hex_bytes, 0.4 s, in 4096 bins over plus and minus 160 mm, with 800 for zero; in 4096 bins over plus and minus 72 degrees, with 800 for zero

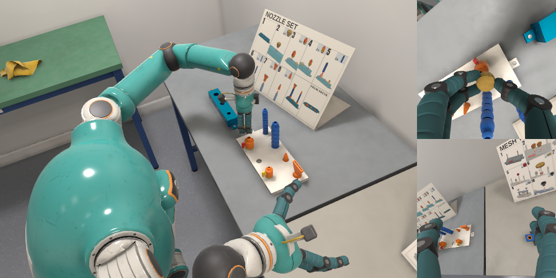R 112 556 299, 69 50 53, 35 42 -84, 126, tips 0 -75 146, 12 74 147, -12 74 147. L 19 777 785, 1 100 0, 23 0 97, 17, tips 0 18 145, 12 -16 146, -12 -15 146. Base. Camera 885, -10 72 69, 99 14 0

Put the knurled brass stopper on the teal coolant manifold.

800800800800800800000800800800800800800800800800AB9C25851800800800FB7800800800800800800800800800800800800
